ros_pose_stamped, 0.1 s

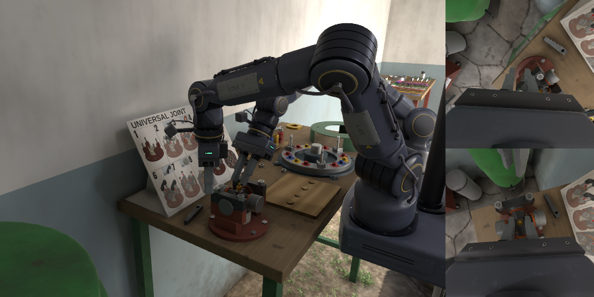R 400 288 991, 10 54 -83, 98 -18 0, 22. L 419 400 1007, 0 0 -100, 62 -78 0, 21. Base. Camera -43 1003 1375, 54 -77 -34, -82 -58 1
right_pose: {position: {x: 0.4004, y: 0.2878, z: 0.9911}, orientation: {x: -0.736, y: -0.613, z: -0.221, w: 0.184}}
right_gripper: {position: 0.0218}
left_pose: {position: {x: 0.4194, y: 0.4005, z: 1.0075}, orientation: {x: -0.945, y: -0.328, z: 0.000, w: 0.000}}
left_gripper: {position: 0.0208}
base: {forward: 0.0000, left: 0.0000, turn_left: 0.000}

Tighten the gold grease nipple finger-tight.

right_pose: {position: {x: 0.3978, y: 0.2697, z: 1.0215}, orientation: {x: -0.778, y: -0.571, z: -0.192, w: 0.180}}
left_pose: {position: {x: 0.4183, y: 0.3948, z: 1.0084}, orientation: {x: -0.928, y: -0.373, z: 0.001, w: 0.000}}
